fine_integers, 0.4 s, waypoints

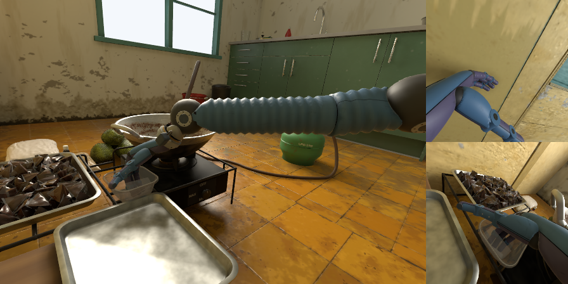R 873 -602 184, 7 23 -97, 96 -27 0, 0, tips 118 37 94, 23 51 142, 6 50 142, -11 50 137. L 843 -121 566, 84 -41 -35, -48 -87 -11, 116, tips 15 27 139, 23 -111 142, 6 -111 142, -11 -111 137. Camera 666 -145 487, 5 -95 -31, -99 -8 8
87277,-60173,18381,-23737,-18037,-2956,0,11753,3693,9431,2265,5054,14236,570,4999,14181,-1071,4960,13734,84320,-12116,56577,23371,-6914,16598,11620,1508,2677,13883,2305,-11088,14217,601,-11080,14211,-1054,-11149,13747

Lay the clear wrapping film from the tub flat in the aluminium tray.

85797,-59070,20567,-24554,-15433,-4847,0,11732,3604,9400,2262,5046,14236,593,5137,14200,-1076,5023,13767,84319,-12116,56567,23374,-6914,16593,11620,1505,2676,13883,2306,-11088,14217,601,-11079,14211,-1054,-11149,13747
